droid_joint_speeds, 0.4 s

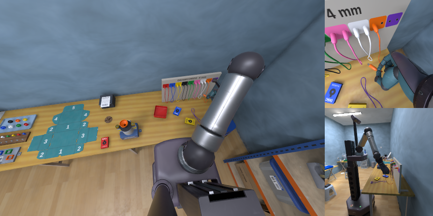R joints 36 53 -9 91 59 30 -41, 515 -281 162, 0 51 -86, 73 -59 -34, 0, tips 18 38 106, 19 50 108, 7 45 63, -11 43 56, -22 42 51. Torso joints 791. Base. Camera 10 145 901, 51 -5 -86, -10 -99 0

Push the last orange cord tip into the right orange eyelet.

[-0.24, 0.08, -0.48, -0.43, -0.18, 0.49, 1.48, 1.00, -0.003, -0.013, 0.015, -0.005, 0.012, 0.015, 0.000, 0.000, -0.005, 0.001, 0.002, -0.002, -0.001, 0.003, -0.005, 0.000, 0.000, 0.000, 0.000]
